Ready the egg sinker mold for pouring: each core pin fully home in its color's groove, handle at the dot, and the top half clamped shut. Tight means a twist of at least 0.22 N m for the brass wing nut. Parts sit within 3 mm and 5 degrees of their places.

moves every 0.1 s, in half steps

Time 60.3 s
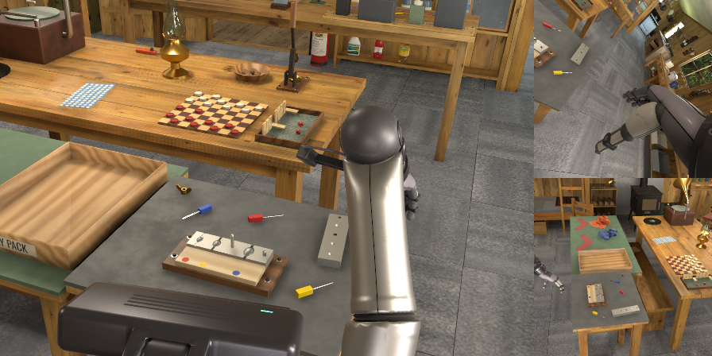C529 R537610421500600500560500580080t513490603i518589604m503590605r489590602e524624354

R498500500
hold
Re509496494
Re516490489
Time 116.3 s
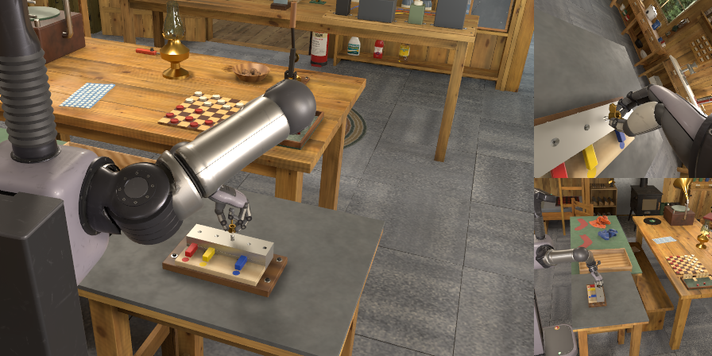C529 R480677515500600499598501518010t513527604i519551605m506550605r492536547e505589474

R498498500
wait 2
R498502498500502498500
R498508498502502498500
R498510498
R496512497
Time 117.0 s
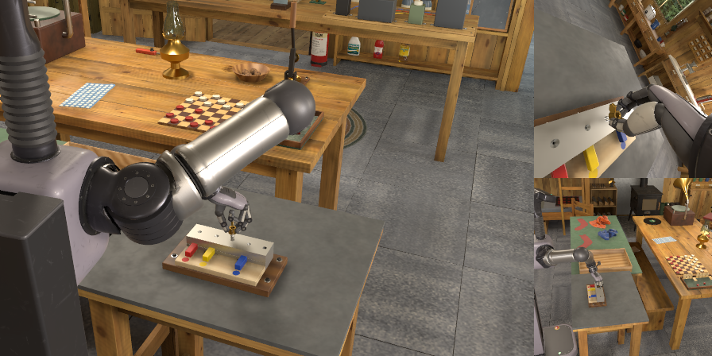C529 R481678515500600500599500517010t513527604i519551605m506550605r492536547e505589475

R496512497
R496514497
R498514500
R498514500
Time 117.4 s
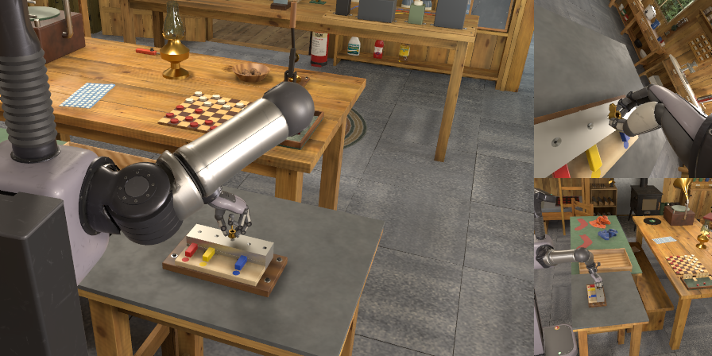C529 R480680515500600500599500517010t513527604i519551605m506550605r492536547e505591476

R498514500
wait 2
Rt502511497m499495498
Rt502512496
Rt502514496i499493498m499494498
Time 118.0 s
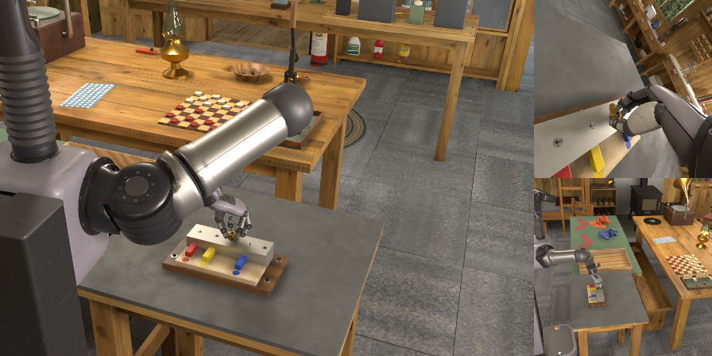C529 R480682515500600500599500517010t513527604i519551605m505550605r492536547e504591477

hold
R498502500500512500500
R500502500500542500500m500494497
R500502500500574500500
R500502500500596500500
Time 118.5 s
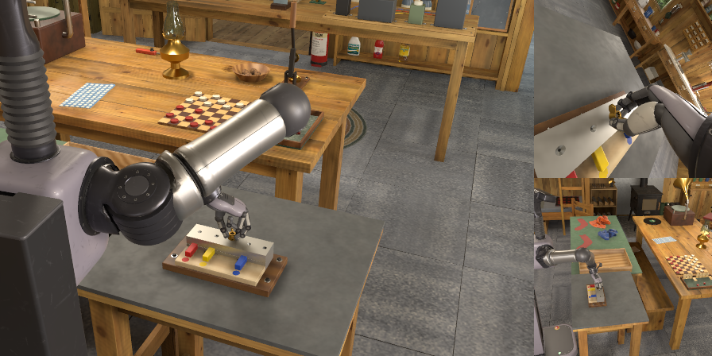C529 R480682515500600501600500500010t512527604i520550605m505550605r492536547e503592479

R498502500498594500500t502508498i499496499m500496499
R500502498498566500500t501502500i500499500m500499500
R501500496t501499500i500502500m500501500
R505500495t501498500i500504500m500502500
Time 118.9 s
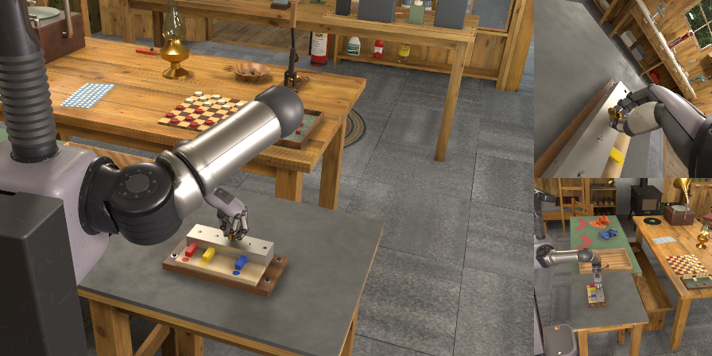C529 R481682515500600500592500460011t511526605i520550605m505550605r492536547e501595482

R507498493t501497500i500505500m500504500
R509496494t501495499i500507500m500507500r500499501
R509494494t501486499i500514500m500515500r500499504
Rt501485499i500513500m500514500
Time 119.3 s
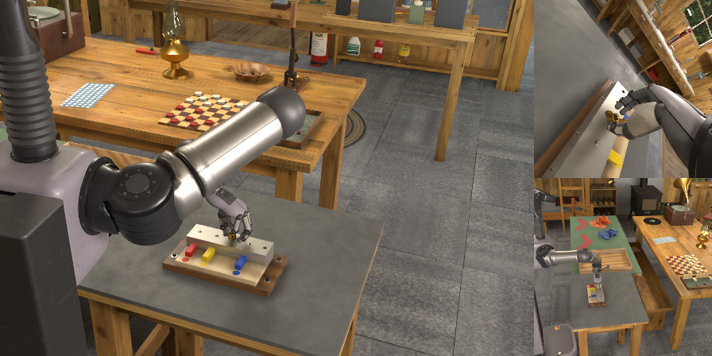C529 R482681514500600500591500459027t512518605i520558605m505558605r492536548e502595481

Rt501487499i500510500r500499504
Rt500496500r500499504
Rt500501500r500499504
Rt500503501r500499504
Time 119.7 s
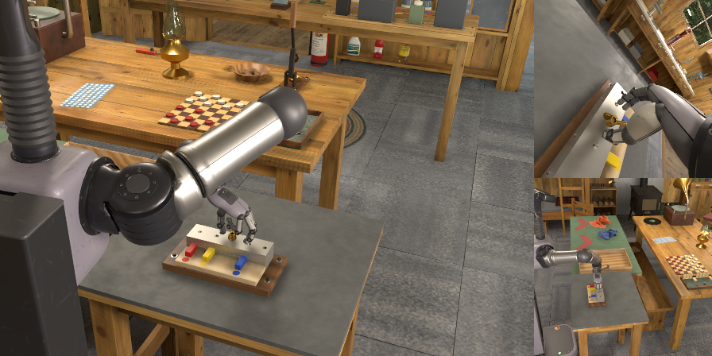C529 R483681514500600500591500459047t512508604i520568605m505568605r492534553e502594481

hold
R506498509502500500500
R515496521t500501500
R526496523
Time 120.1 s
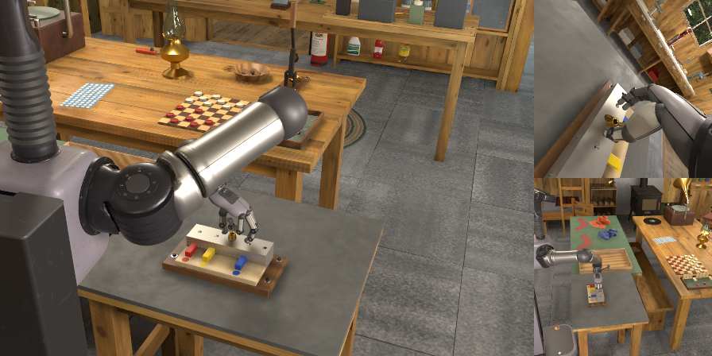C529 R484681515500600500591500459045t513510605i520568605m505568605r492534556e503594480

R536496514
R539498499e520506477
R538498482
R530500469
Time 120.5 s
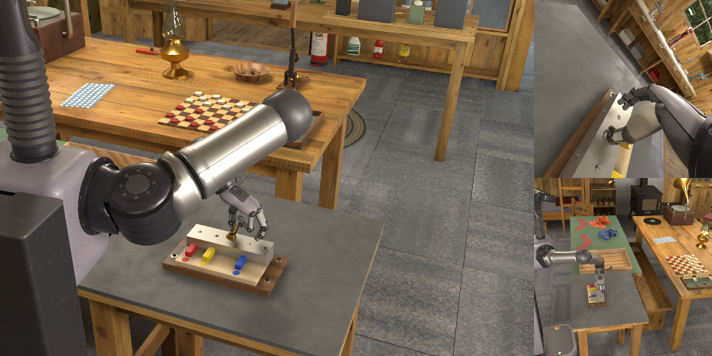C529 R488681517500600501591500459047t511508605i520568605m505568605r492534556e505595478

R519500461t502504500
R504500456t501506500
R488500455t500507500
R472498463t498507500
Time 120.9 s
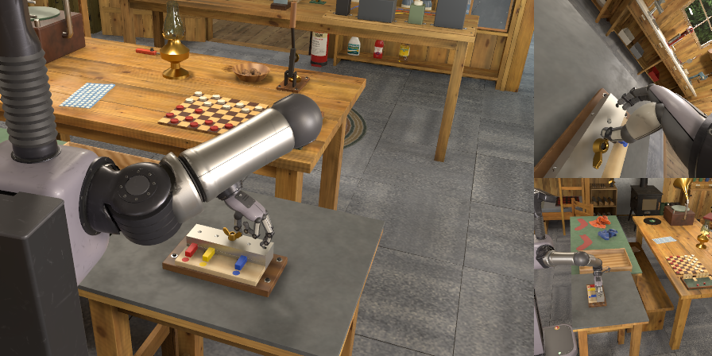C529 R491681511500600501591500458046t516509605i520568605m505568605r492534556e508595473

R460500473t496506499
R453500488
R451500503t494501499
R458500519t493498500
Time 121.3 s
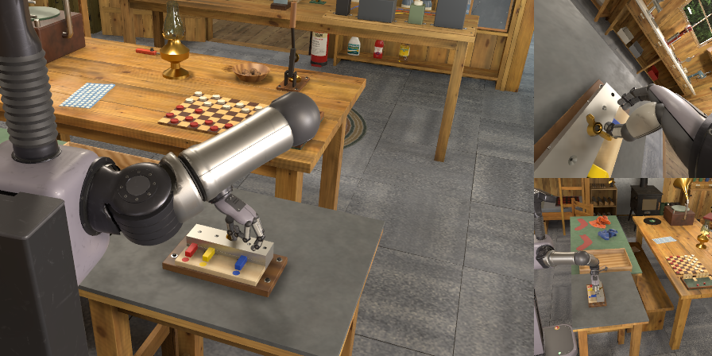C529 R487681508500600501591500458039t516516604i520568605m505568605r492534556e507594475

R466500533t493495500
R483500542t496494501
R498500544t499493501
R517500540t501493501
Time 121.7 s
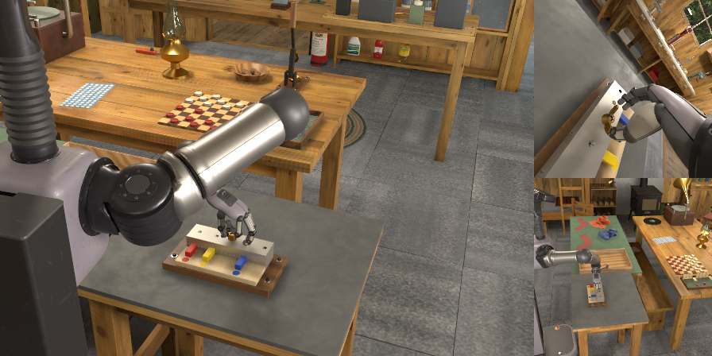C529 R482681512500600501591500459040t508514604i520568605m505568605r492534556e503595480

R531498530t503494500
R538498515t505496500
R542498501500500500500t506498500
R539500485t507501500
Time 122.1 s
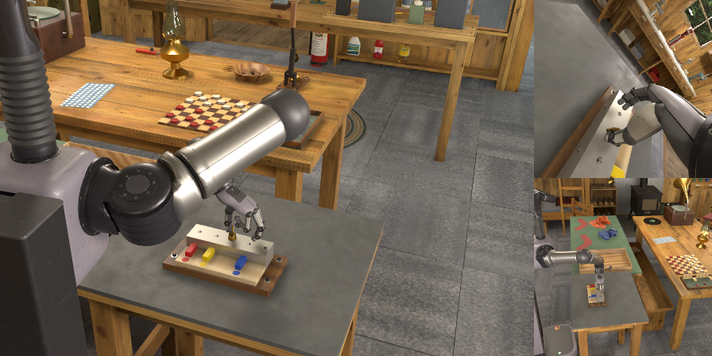C529 R488681517500600500591500459049t508505604i520568605m505568605r492534556e504595479

R532500471t507503501
R517500460t506506501
R504500456t504508500
R487500457t501509500e513506482
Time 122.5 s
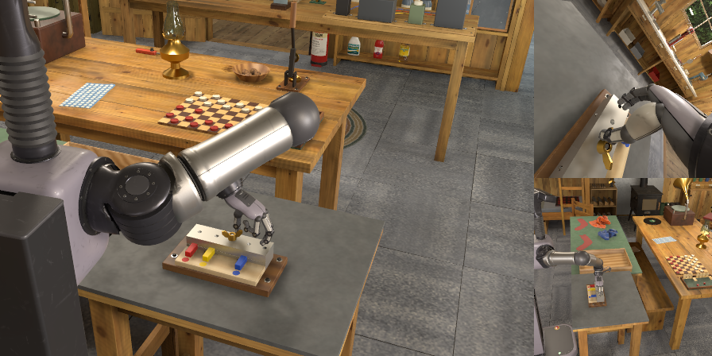C529 R492681513500600501591501459051t516504605i520568605m505568605r492534556e508594474

R472500461t498509500
R460500473t496508500
R454500486t493506500
R453498504t492503500
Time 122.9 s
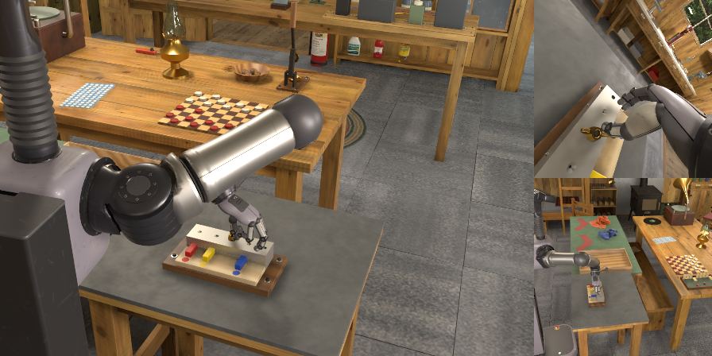C529 R488681508500600501591500458040t519515604i520568605m505568605r492534556e508595474

R456500519t491499500
R468500531t491496500
R481500539t492493500
R499500542t495491500
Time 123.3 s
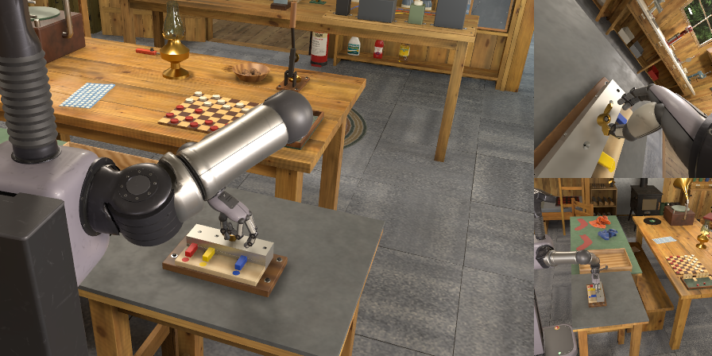C529 R483681511500600500591500459038t509517604i520568605m505568605r492534556e504595479

R515500541t499491500
R529500530t502492500
R538500517t505494500
R540498501t507497500
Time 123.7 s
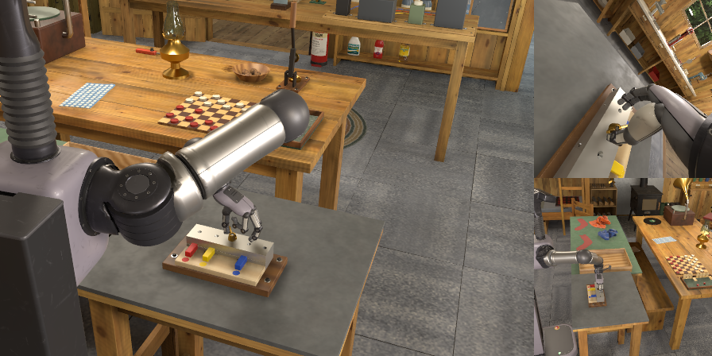C529 R486681517500600500591500459048t505507604i520568605m505568605r492534556e504595480

R539498487t508500500
R532498471t508503501
R519500459t506505501
R504500454t504507500
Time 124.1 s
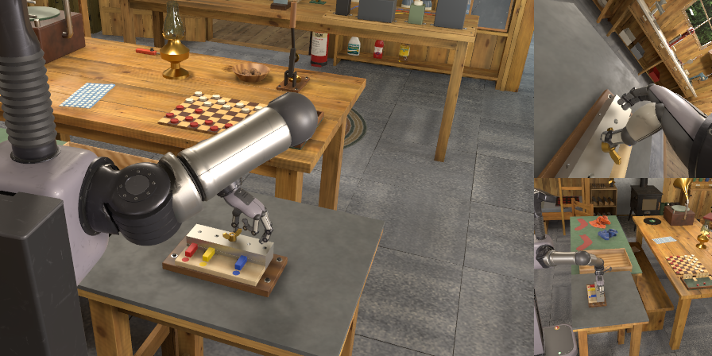C529 R491681515500600501591501459052t513503604i520568605m505568605r492534556e507595475

R488500455t502509500
R472500463t499510500
R460500471t496508500
R454500486t493507500
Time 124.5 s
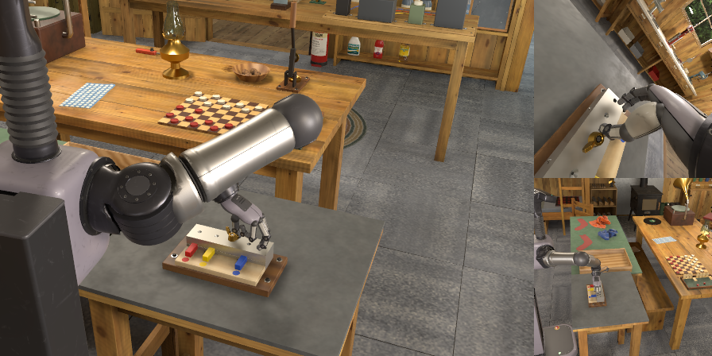C529 R489682509500600501591501458043t521512604i520568605m505568605r492534556e508595473

R451500500t492503500
R458500517t490499500
R466500531t490495500
R481500539t491491501
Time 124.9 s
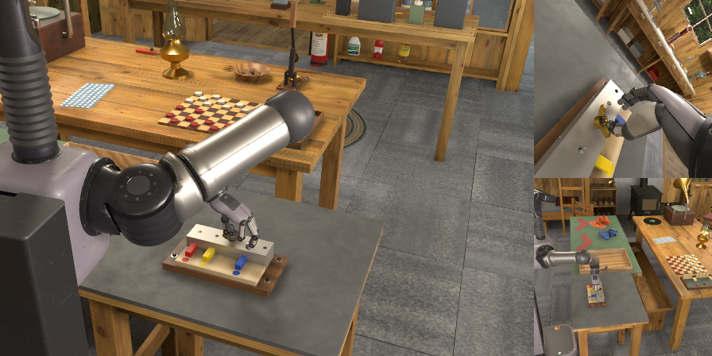C529 R483682510500600501591500458034t513521603i520568605m505568605r492534556e505595478

R496500544t494489501
R515500539t498489501
R529500530t502491500
R538500515t504494500
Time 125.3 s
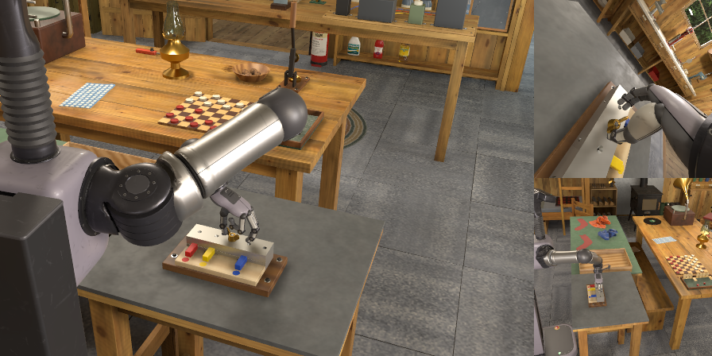C529 R484682516500600500591500459046t505509604i520568605m505568605r492534556e503595480

R543498499t506497500e523506476
R537498484t508500500
R532498471t508503501
R519500461t507506501
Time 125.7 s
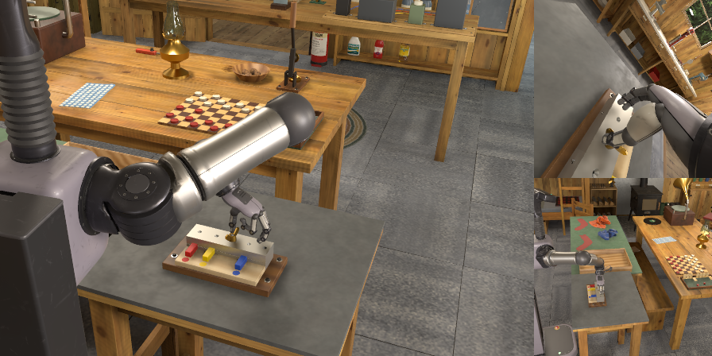C529 R490682515500600500591501459053t511502604i520568605m505568605r492534556e506596476

R506500456t505509500
R488500455t502511500
R472500461t499512500
R460498473t496509500
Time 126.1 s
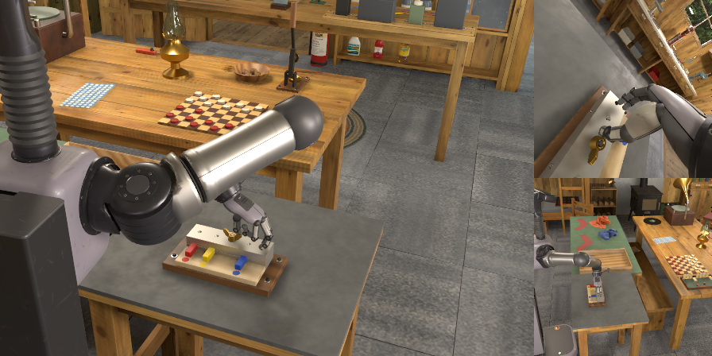C529 R491682510500600501591501459048t519507604i520568605m505568605r492534556e509595473

R452498485t494507500
R453498502t492504500
R456500517t491500500
R468502531t490496500
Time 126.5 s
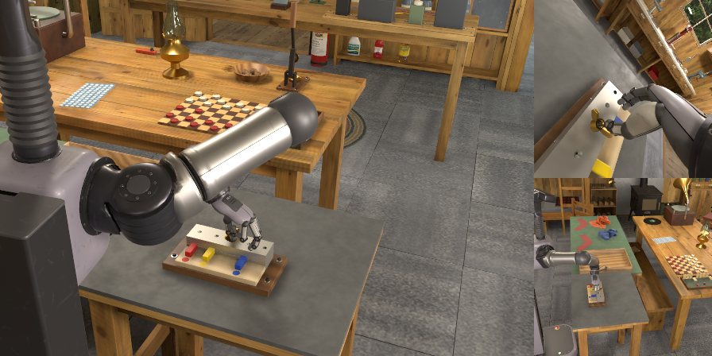C529 R485682509500600501591500458035t518520604i520568605m505568605r492534556e506595477

R479502539t491491500
R497500542t494488500
R511500541t498486501
R527500529t502489501
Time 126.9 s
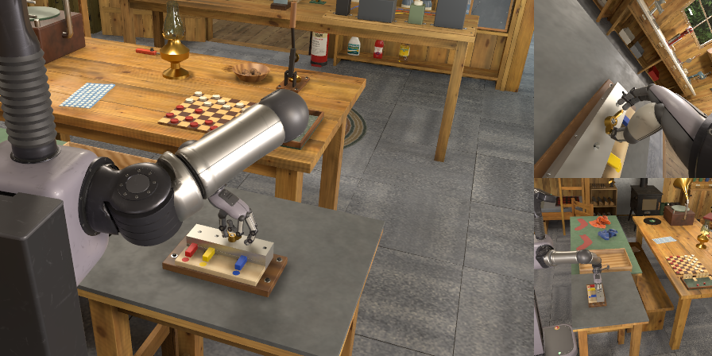C529 R483682515500600500591500459042t506513603i520568605m505568605r492534556e503596480

R536500514t504492501
R532500504t507496500
Rt508499500
Rt509503501
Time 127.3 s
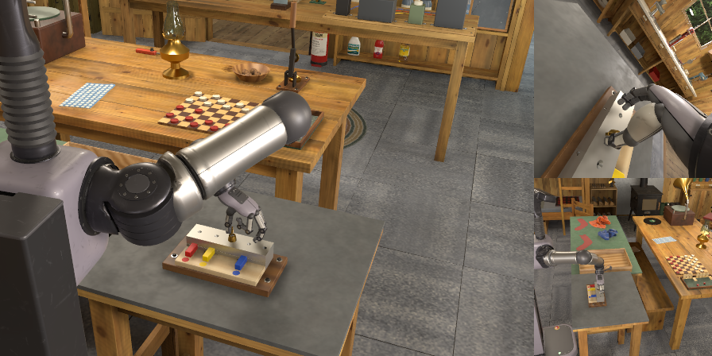C529 R488682517500600500591501459053t506502604i520568605m505568605r492534556e504596479

Rt509506501
Rt509508501
R502498500t508510501
Rt507511500
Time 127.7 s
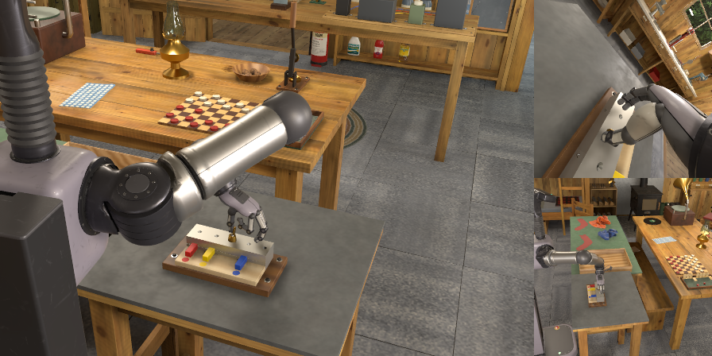C529 R488682517500600501591500459051t512503604i520568605m505568605r492534556e505596479

R504498499t505511500
R507500495t504510499
R509500494t503510499
R510498492t502510499
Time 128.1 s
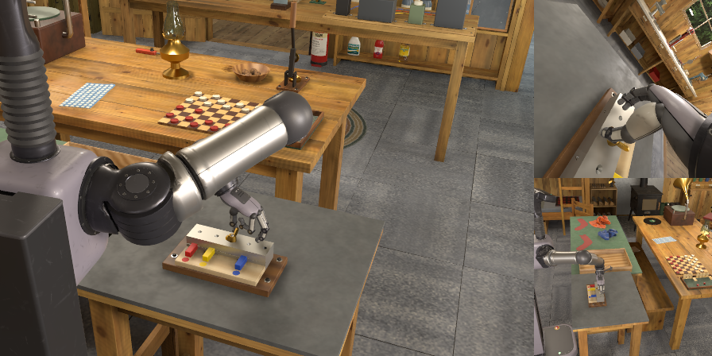C529 R489682517500600501591500459047t515508604i520568605m505568605r492534556e505596478

R512498490
R512498488t500511500
R513498486
R511498484t499513499
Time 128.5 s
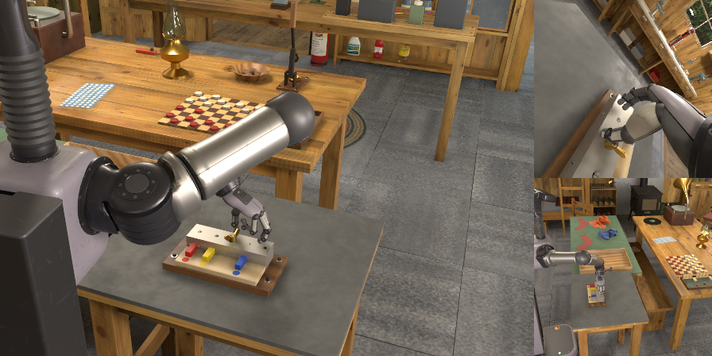C529 R490682516500600501591501459050t516505605i520568605m505568605r492534556e506595477

R511500482t499515499
R509500481t497517499
R508500479t496519499
R506500477t495520498
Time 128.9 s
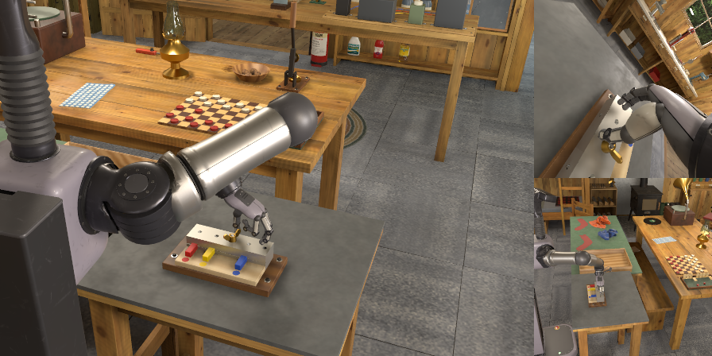C529 R491682515500600501591501459051t517503605i520568605m505568605r492534556e507595475

R506500475t494522498
R505500472t493524497
R503500470t491525497
R501500470t489527496
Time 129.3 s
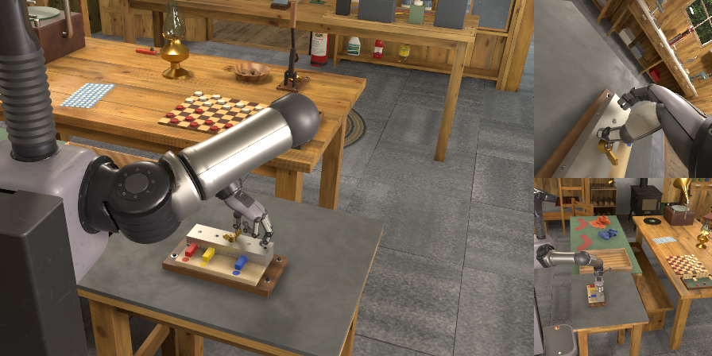C529 R491682513500600502591501459051t521504604i520568605m505568605r492534556e508595474

R501498496500500500500t488527496
Rt487528496
Rt487529495
R504498490t486528494
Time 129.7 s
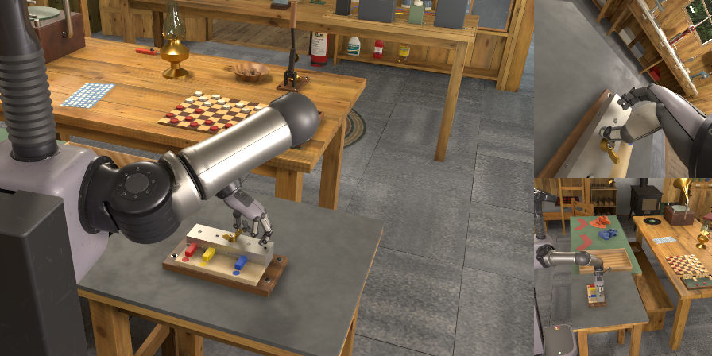C529 R491682514500600502591501458048t518507605i520568605m505568605r492534556e507595475

Rt487528494
Rt487528493
R504498487t487528493
R500500498496498499500t488528493
